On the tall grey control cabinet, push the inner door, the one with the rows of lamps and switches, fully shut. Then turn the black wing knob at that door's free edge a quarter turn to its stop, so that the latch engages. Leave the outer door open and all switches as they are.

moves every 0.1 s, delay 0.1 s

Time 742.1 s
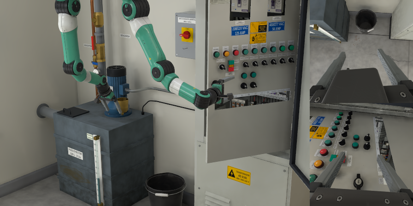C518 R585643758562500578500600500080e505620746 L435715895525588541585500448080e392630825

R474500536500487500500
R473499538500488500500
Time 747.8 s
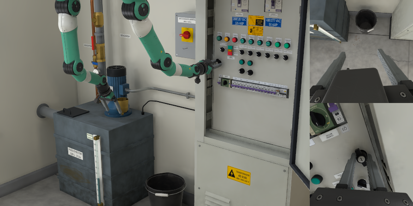C518 R586642885564500576432455558024e504620798 L435715895525588541585500448080e392630825

R500499500506500507500
R500500500500500500500
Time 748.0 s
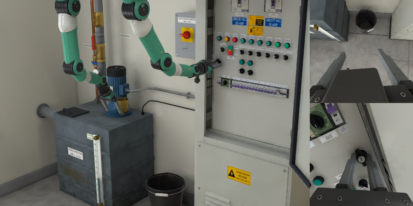C518 R586642885564501577433452557024e504620798 L435715895525588541585500448080e392630825

hold
hold
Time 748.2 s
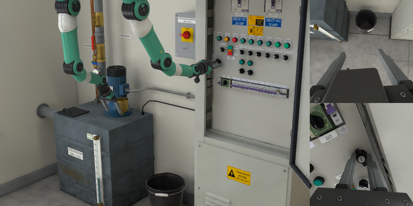C518 R586642885564501577433452557025e504620798 L435715895525588541585500448080e392630825

hold
hold
R500500500500500499512
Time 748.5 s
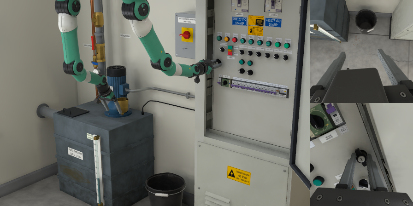C518 R586642885564501577433452557024e504620798 L435715895525588541585500448080e392630825

hold
hold
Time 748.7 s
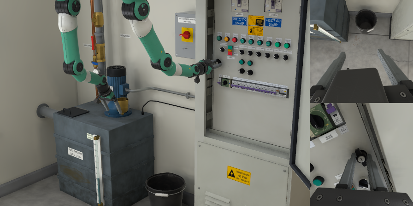C518 R586642885564500576433453557033e504620798 L435715895525588541585500448080e392630825

hold
R499500499500500500508
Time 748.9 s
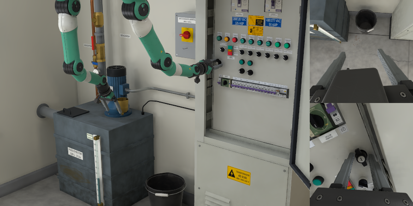C518 R586642885564500576433453557036e505620798 L435715895525588541585500448080e392630825

R495500494
R490501488
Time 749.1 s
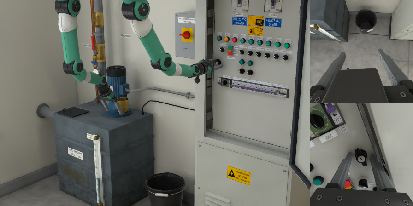C518 R585642884564500576433453557044e504620797 L435715895525588541585500448080e392630825

R482502478
R475502469
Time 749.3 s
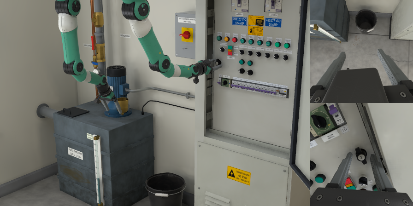C518 R582642881564500577433453557044e500623794 L435715895525588541585500448080e392630825

R469504460
R467506455500500500504
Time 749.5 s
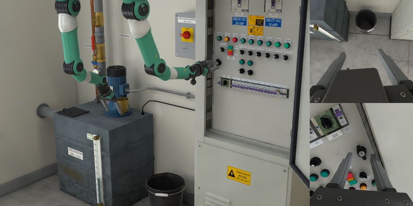C518 R577643874565501576433453557044e493627787 L435715895525588541585500448080e392630825

R468507455
R472508457500500500536
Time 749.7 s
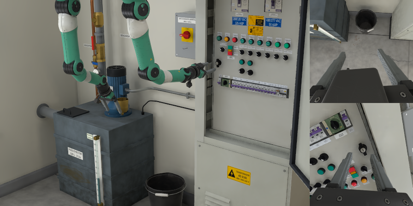C518 R571645865565501576433453557044e486629779 L435715895525588541585500448080e392630825

R478507465
R484505473
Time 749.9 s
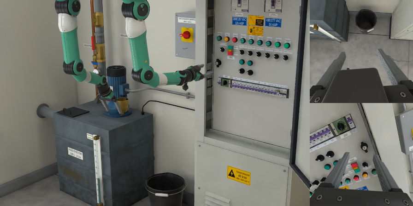C518 R566647858565501576433453557073e480630774 L435715895525588541585500448080e392630825

R491503485
R496501493
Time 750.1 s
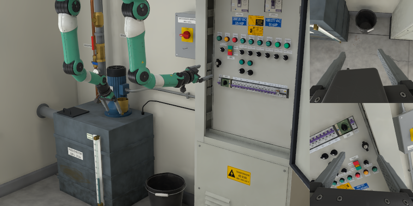C518 R564647854564501576433453557080e477630772 L435715895525588541585500448080e392630825

hold
hold
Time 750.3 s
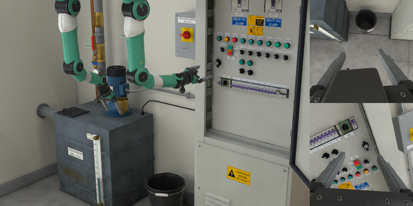C518 R564647854565501576433453557080e476630772 L435715895525588541585500448080e392630825

hold
hold
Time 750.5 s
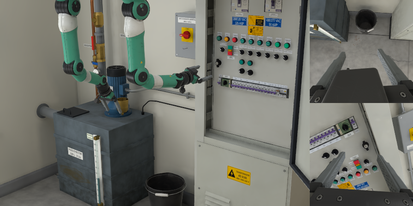C518 R564647854565501576433453557080e476630772 L435715895525588541585500448080e392630825

hold
hold
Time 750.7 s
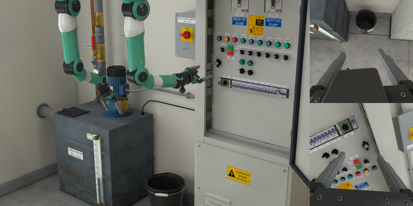C518 R564647854565501576433453557080e476630772 L435715895525588541585500448080e392630825

hold
hold
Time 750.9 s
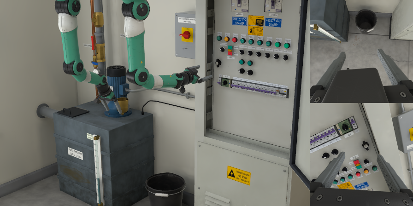C518 R564647854565501576433453557080e476630772 L435715895525588541585500448080e392630825

hold
hold
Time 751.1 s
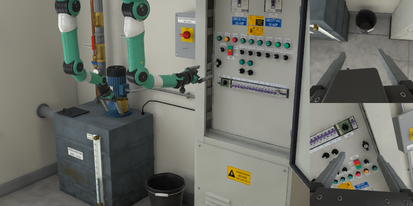C518 R564647854565501576433453557080e476630772 L435715895525588541585500448080e392630825

done
